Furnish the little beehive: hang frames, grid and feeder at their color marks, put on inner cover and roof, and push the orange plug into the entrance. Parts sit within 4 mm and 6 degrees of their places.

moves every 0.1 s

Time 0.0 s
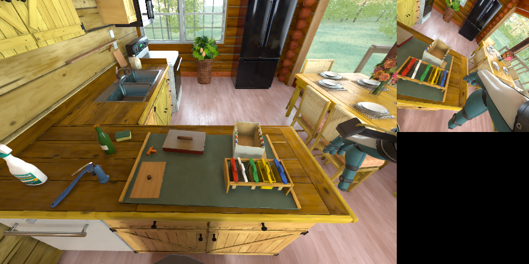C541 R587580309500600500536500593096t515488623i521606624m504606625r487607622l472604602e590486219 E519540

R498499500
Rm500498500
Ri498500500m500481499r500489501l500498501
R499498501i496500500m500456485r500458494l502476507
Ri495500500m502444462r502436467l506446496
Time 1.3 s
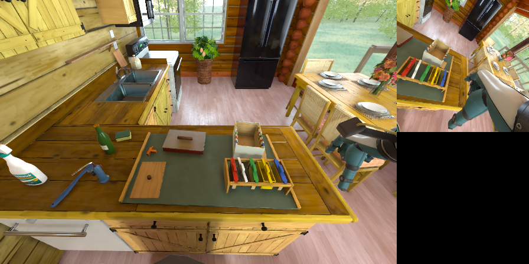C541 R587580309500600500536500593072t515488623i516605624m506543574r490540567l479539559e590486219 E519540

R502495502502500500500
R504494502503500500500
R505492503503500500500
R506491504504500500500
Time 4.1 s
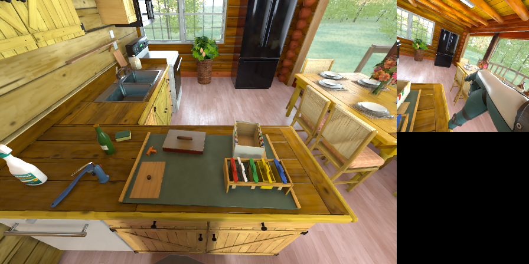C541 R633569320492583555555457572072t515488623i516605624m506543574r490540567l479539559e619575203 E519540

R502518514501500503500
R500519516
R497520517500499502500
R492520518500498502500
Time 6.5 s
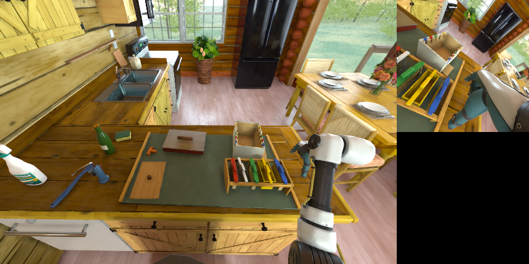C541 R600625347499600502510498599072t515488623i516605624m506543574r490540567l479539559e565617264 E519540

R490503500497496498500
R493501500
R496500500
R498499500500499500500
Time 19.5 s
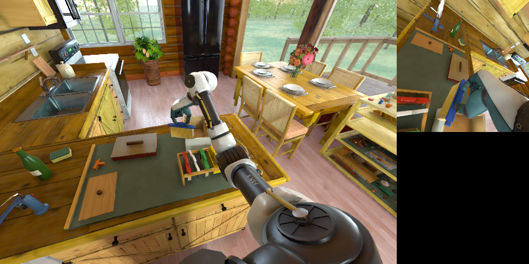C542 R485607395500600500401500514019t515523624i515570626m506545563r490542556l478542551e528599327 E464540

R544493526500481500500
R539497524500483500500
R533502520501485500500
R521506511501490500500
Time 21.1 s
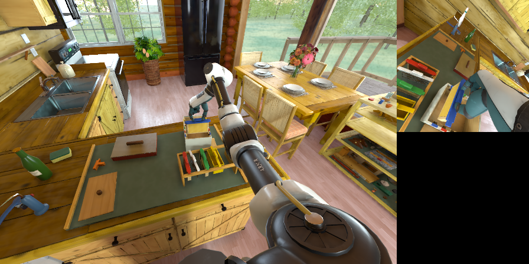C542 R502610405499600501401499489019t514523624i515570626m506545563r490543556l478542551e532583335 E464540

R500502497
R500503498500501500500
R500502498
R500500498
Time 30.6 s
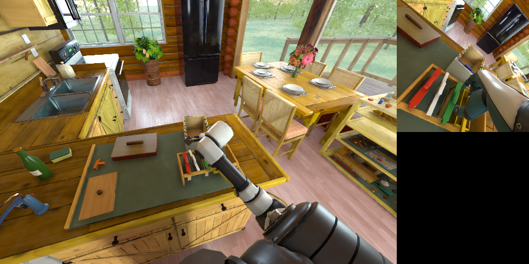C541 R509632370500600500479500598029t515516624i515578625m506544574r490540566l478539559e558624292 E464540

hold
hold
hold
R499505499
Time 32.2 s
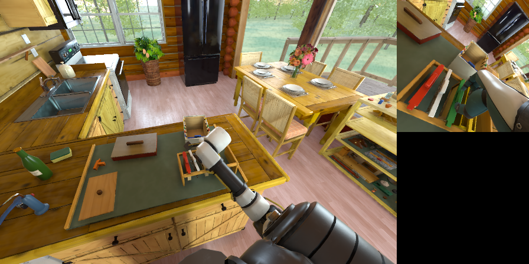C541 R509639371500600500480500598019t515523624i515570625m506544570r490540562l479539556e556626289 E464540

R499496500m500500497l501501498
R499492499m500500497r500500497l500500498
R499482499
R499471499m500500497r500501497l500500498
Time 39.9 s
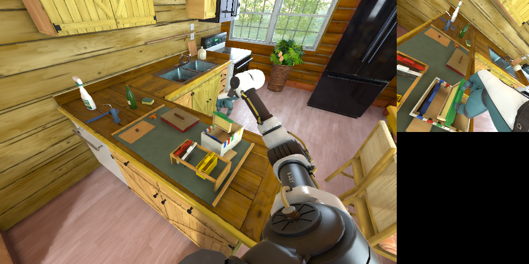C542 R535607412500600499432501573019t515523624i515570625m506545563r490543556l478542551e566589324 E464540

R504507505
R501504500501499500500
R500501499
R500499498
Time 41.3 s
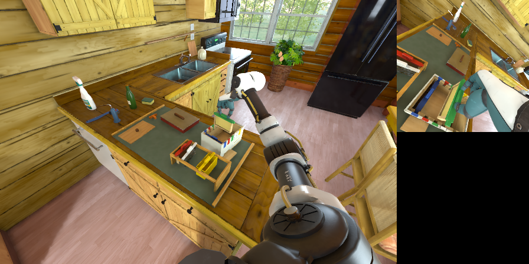C542 R536610414500600499430501571019t515523624i515570625m506545563r490543556l478542551e565589324 E464540

hold
R499503498500501499500
R499510498501501499500
R500519498
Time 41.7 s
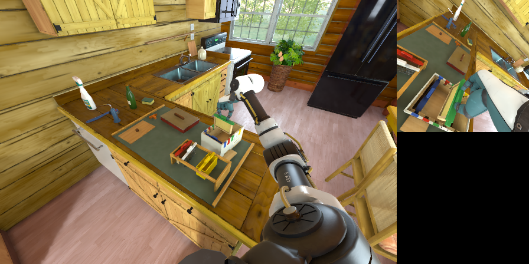C542 R536614414501600500431501572019t515523624i515570625m506545563r490543556l478542551e565590324 E464540

R500526498
R500530498499500499500
R499529498
R499522498499500498500
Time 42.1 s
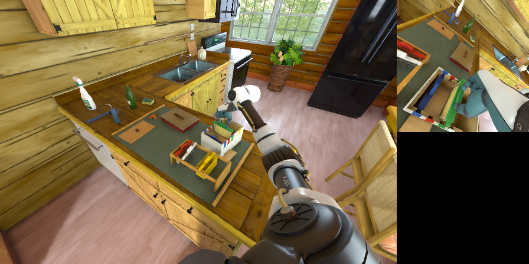C542 R536626414502600499430503572019t515523624i515570625m506545563r490543556l478542551e564594322 E464540

R499514498499500498500
R500505499
R500500499500500499500t501513497
R500499498
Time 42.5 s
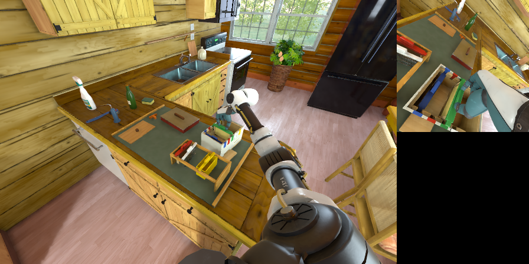C542 R536629414504600498431505572019t515523624i515570625m506545563r490543556l478542551e562596322 E464540

hold
hold
hold
R500499499499500500500
R500502498499500501500
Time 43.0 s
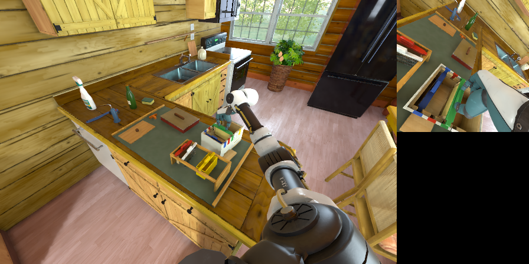C542 R536630414504600497431505572019t515523624i515570625m506545563r490543556l478542551e562596322 E464540

R499503498
R499502499
R498500499
R499500499
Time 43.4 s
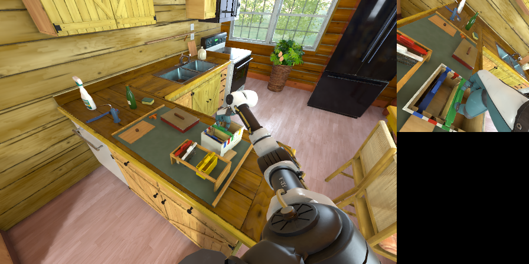C542 R536631414503600497430505572019t515523624i515570625m506545563r490543556l478542551e561596322 E464540

R500502498501500501500
R500503498501500502500
R501504497502500502500
R501503498
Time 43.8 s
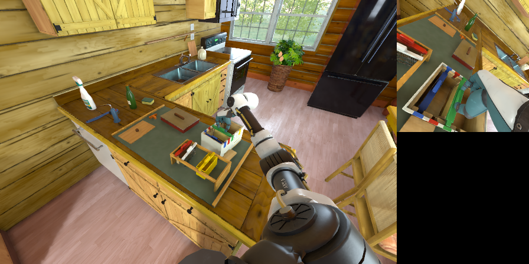C542 R536633414501600498430502572019t515523624i515570625m506545563r490543556l478542551e563597321 E464540

R500503497
R499502498
R499503498
R500503499
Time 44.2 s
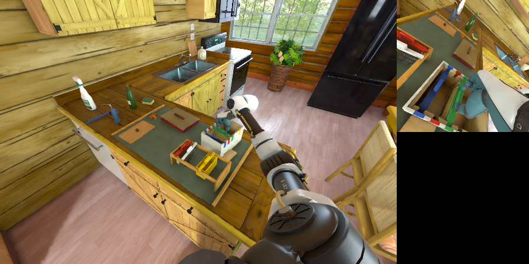C542 R536635414501600499430502572019t515523624i515570625m506545563r490543556l478542551e563598320 E464540

R500504498
R500503498
R500503498
R500503499
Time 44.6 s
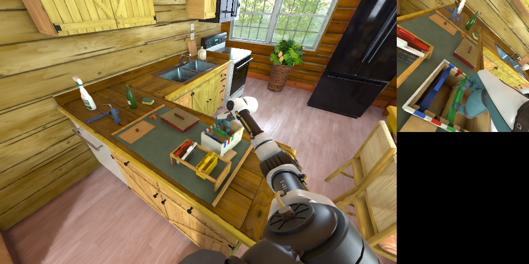C542 R536638414501600499430502572019t515523624i515570625m506545563r490543556l478542551e563598320 E464540

R499502498
R499500498
hold
hold
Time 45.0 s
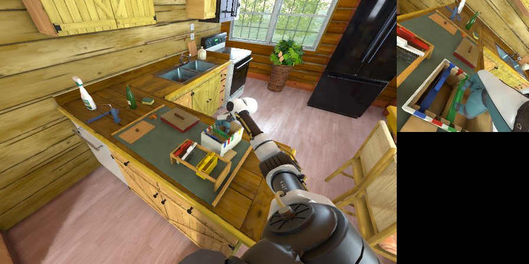C542 R536638414501600499430502572019t515523624i515570625m506545563r490543556l478542551e563599319 E464540

Rt501507499i500493499
Rt500501500i500499500
Rt500498500i500502500
Rt500496500i500504500
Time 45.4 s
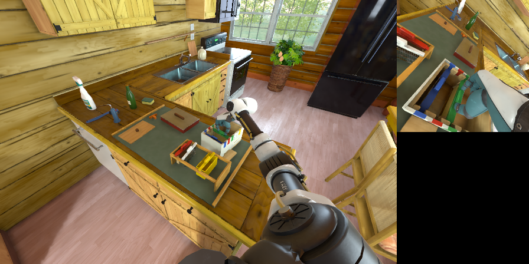C542 R536638414501600499430502572022t515521624i515572625m506545563r490543556l478542551e563599319 E464540

Rt500494500i500505500m500499502r500499501l500499501
Ri500505500m500499506r500500503l500500503
Rt500497500m500498507r500498506l500499504
Ri500501500m500499507r500499503l501498506
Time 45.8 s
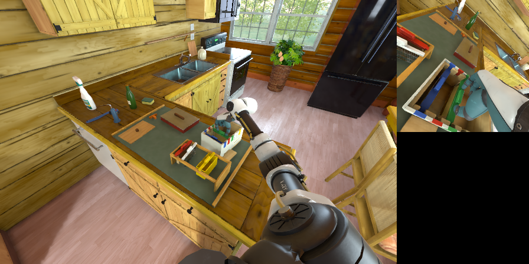C542 R536639414501600499430502572029t514516624i515577625m506543569r490542560l478541554e563599319 E464540

Rm500500506r500498505
Rr500499505l500500502
Rl500500502
Rt500501500
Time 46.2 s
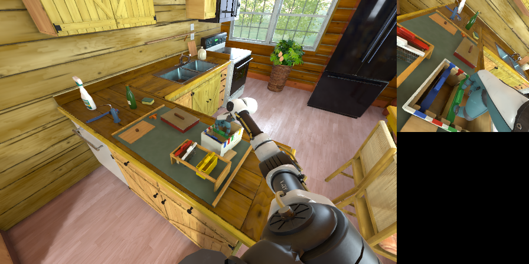C542 R536638414501600499430502572029t515516624i515577625m506543574r490540566l478540559e563599319 E464540

Rl501499502
hold
R499493498
R498487497501501500500m500500501
R492479494501506501500
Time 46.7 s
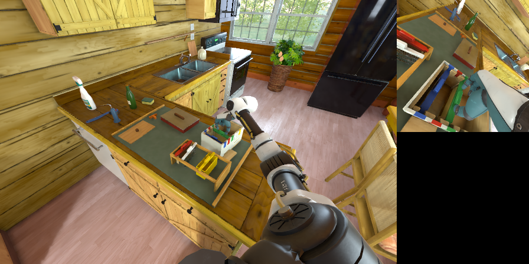C542 R535636413501600499431501573028t515517624i515577625m506543574r490540566l479539560e563598319 E464540

R485476490500512501500
R478478487500516500500
R475485485500519500500t500499500
R474492485500520500500
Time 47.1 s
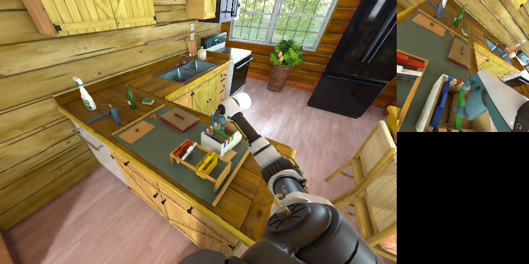C542 R527628409500600499450501587028t515517624i515577625m506543574r490540566l479539560e564602316 E464540

R474496486500520500500
R475497486500520500500
R475497486500520500500
R475497486500520500500
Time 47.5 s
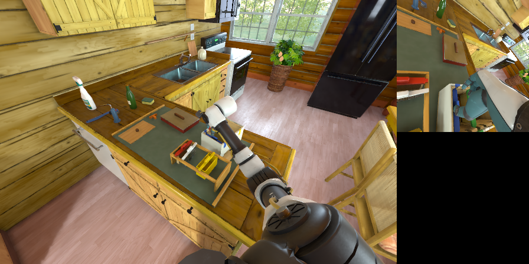C542 R517628404500600499477501597029t515516624i515577625m506543574r490540566l479539560e554611313 E464540

R475498486500520500500i500501500
R475498486500520500500
R476498486500519500500
R476497486501519500500
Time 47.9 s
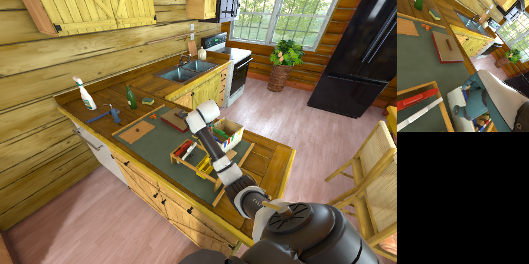C542 R507628399499600500505500600029t515516624i515578625m506543575r490540566l479539560e536617310 E464540

R476498486500520499500
R475498486500520499500
R475498486500520499500
R475499486500520500500
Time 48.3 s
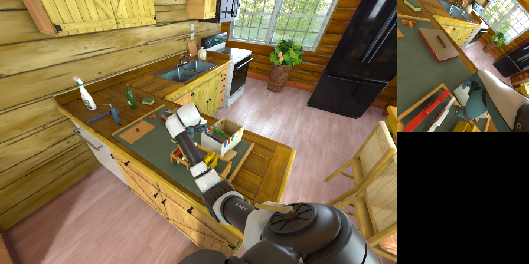C542 R496628394500600500533500594029t515516624i515578625m506543575r490540566l479539560e518619307 E464540

R475499486500519500500
R476503486500519500500
R476505486501519500500
R482507489501513500500
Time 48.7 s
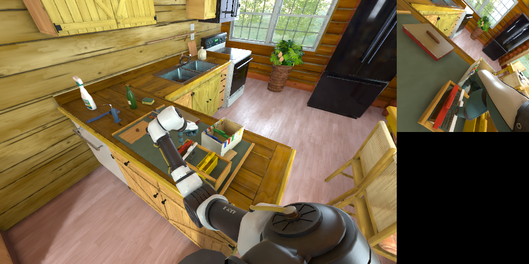C542 R487630389499600501557500582029t515516624i515578625m506543575r490540566l479539560e504617303 E464540

R490507493500507500500
R497506496500503500500
R499503498
R499501499500501500500
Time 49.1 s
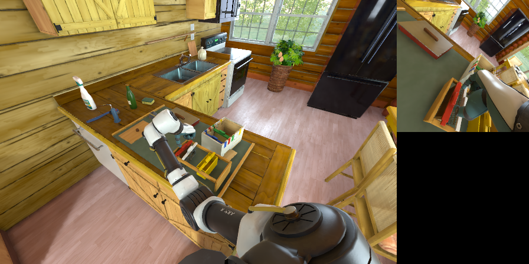C542 R485632388499600501560500580029t515516624i515578625m506543575r490540566l479539560e501617301 E464540

R499499499
hold
hold
R500501498
R500505498
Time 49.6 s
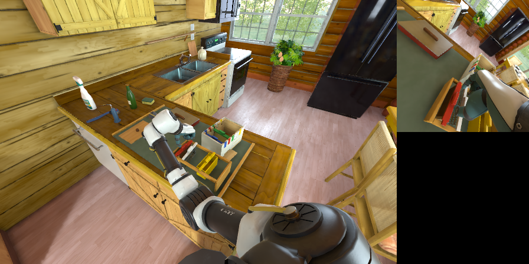C542 R485633388499600501561500579029t515516624i515578625m506543575r490540566l479539560e501617301 E464540

R500510498
R499513498499500499500
R499511498
R500506499500500500500t500506500i500494500
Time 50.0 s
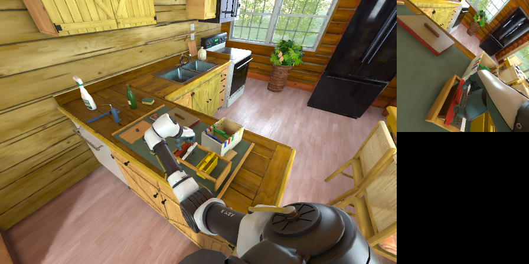C542 R485638388500600499561500579029t515516624i515578625m506543575r490540566l479539560e501618300 E464540

R500502499t500512500i500488500
R500501499t500512500i500487500
Rt500511500i501487500
Rt501502499i501495499m500500499
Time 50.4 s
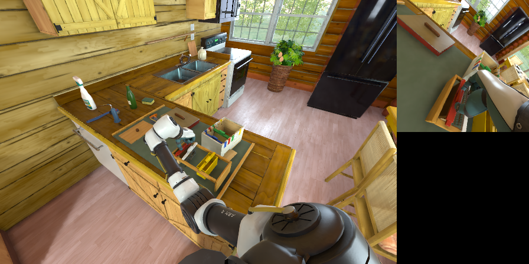C541 R485639388500600500561500579019t514523625i514571627m506543574r490540566l479539560e501618300 E464540

R500500498t501507498i502491497m500500497r500500498l500500498
Rt501511497i502488496r500500497l501500497
Rt501512497m500500497
Rt501514497i501488497m500500497r500500497l501501497
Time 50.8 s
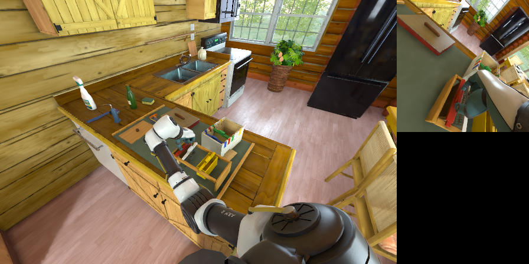C541 R485639388500600500561500579019t515523625i515569625m507543572r490540563l479539557e502618300 E464540

Rm500500497r500500497
R500495499
R500489499m500500497r500500497l500500498
R500476499
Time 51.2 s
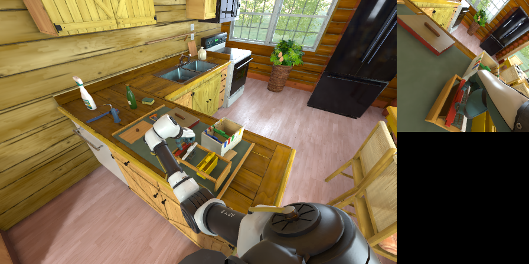C542 R485638388500600500561500579019t515523624i514569625m507544568r490540560l479540555e501618300 E464540

R500462499
R500449499t501513497m500500497r500501497l500501498
R500443499500499500500
R505447501500495500500
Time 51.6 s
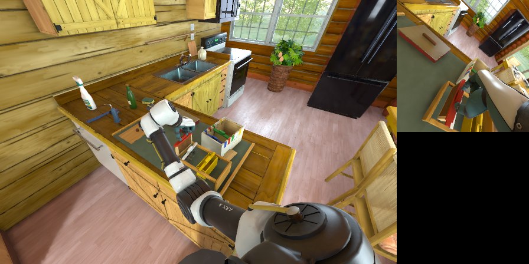C542 R485620388500600500560500580019t515523624i514569625m507544565r490541557l479541552e498612305 E464540

R514461505500488500500i502487497m500501498r499501499l500501499
R521475508500483499500
R523487509500481499500
R522493509500480500500r500502499
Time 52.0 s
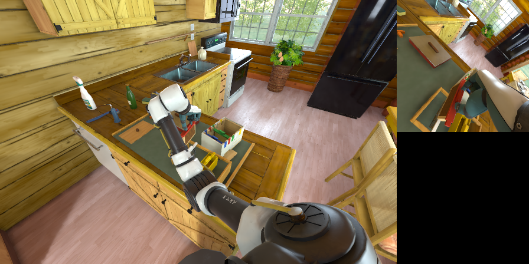C542 R492609391500600500543500590019t515523624i514569625m507545563r490542556l478542551e505610311 E464540

R521496509500480500500
R521496508500480500500
R521496508501480500500
R521496508501480501500
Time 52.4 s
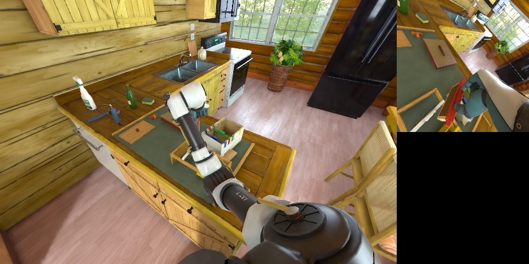C542 R501608395501600500515500599019t515523624i514569625m507545563r490543556l478542551e520612315 E464540

R521496508500480501500
R521496508500480500500
R521496508500480500500
R520496509500480500500
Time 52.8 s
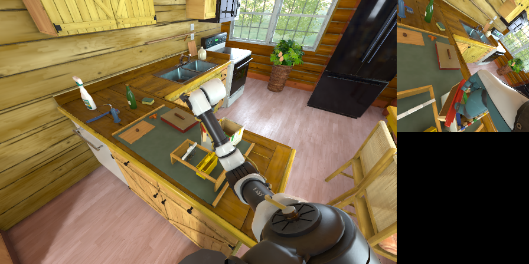C542 R510607399501600500487500599019t515523624i514569625m507545563r490543556l478542551e539609319 E464540

R520496509500480501500
R520496508500480501500
R521495508500480501500
R521496509500480500500
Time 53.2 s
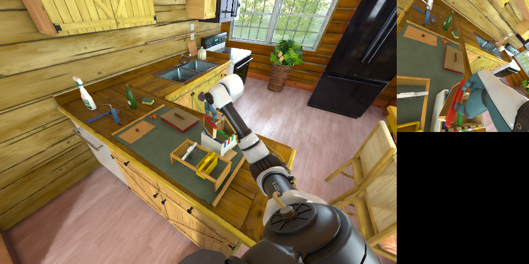C542 R518606403500600499459501591019t515523624i514569625m507545563r490543556l478542551e558601320 E464540

R522496509501480500500
R521498509500481501500
R521502509500481501500
R517505507500485500500
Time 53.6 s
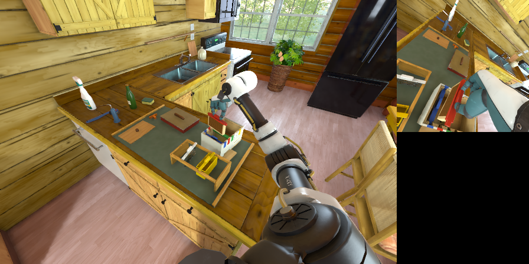C542 R527607407500600499435501576019t515523624i514569625m507545563r490543556l478542551e567592321 E464540

R510507504501491500500
R504507501501496500500
R501505499
hold
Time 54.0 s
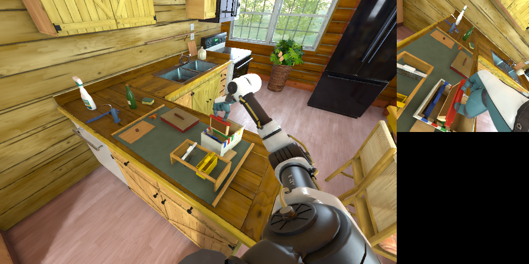C542 R530610408500600500429500570019t515523624i514569625m507545563r490543556l478542551e569591321 E464540

R500499498500500500500
hold
hold
hold
R499503498
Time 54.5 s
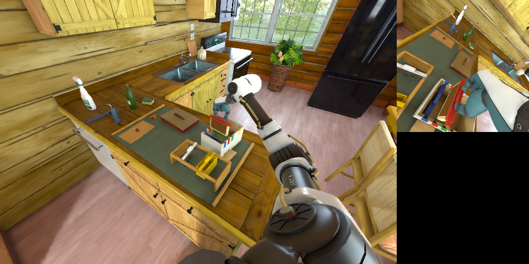C542 R530611408500600500429500570019t515523624i514569625m507545563r490543556l478542551e569591321 E464540

R499510498500501500500
R500519498
R500526498
R500530498499500499500
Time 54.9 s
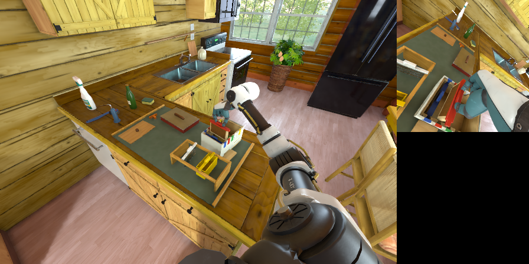C542 R530620408500600500430500571019t515523624i514569625m507545563r490543556l478542551e569594319 E464540

R499529499
R499521499499500498500
R499513498499500498500
R499505498
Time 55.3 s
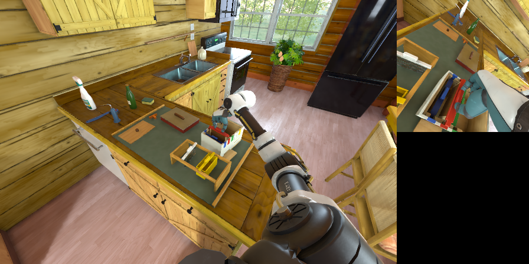C542 R530629408502600498430503571019t515523624i514569625m507545563r490543556l478542551e567598318 E464540

R500501499
R500499499500500499500
hold
hold
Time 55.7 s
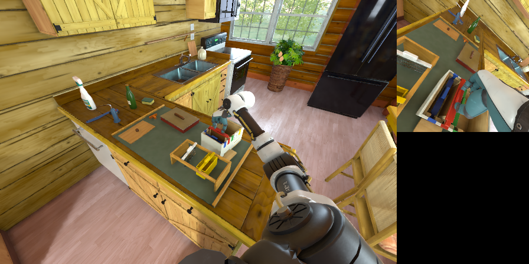C542 R530629408503600497430504571019t515523624i514569625m507545563r490543556l478542551e566599318 E464540

hold
R500499498
R501501499499500501500
R501502499
R499502500
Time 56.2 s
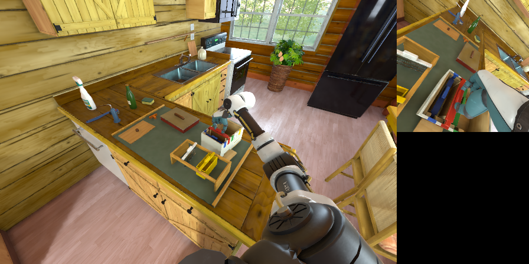C542 R530630408502600496430504571019t515523624i514569625m507545563r490543556l478542551e565599318 E464540

R498501499
R499501499501500501500
R500502498
R501503497501500502500
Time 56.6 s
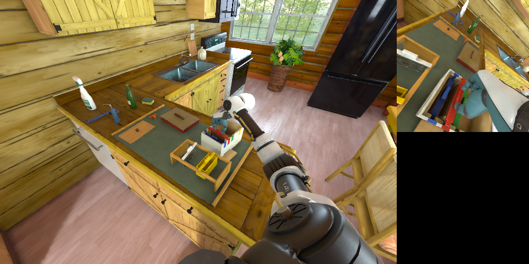C542 R530632408501600497430503571019t515523624i514569625m507545563r490543556l478542551e566599318 E464540

R501503498502500502500t499513497
R501503498
R500503498501500501500
R499503498
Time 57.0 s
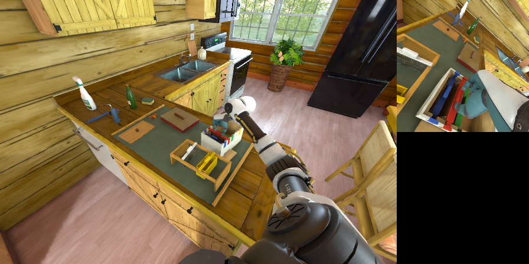C542 R530634408499600499430500571019t514523624i514569625m507545563r490543556l478542551e567599316 E464540

R499503498
R499504499
R500504499
R500503498t501513497
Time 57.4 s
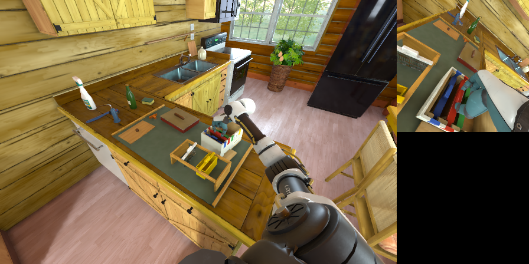C542 R530636408499600499430500571019t514523624i514569625m507545563r490543556l478542551e567600316 E464540

R500503498
R500503498
R499502499
hold
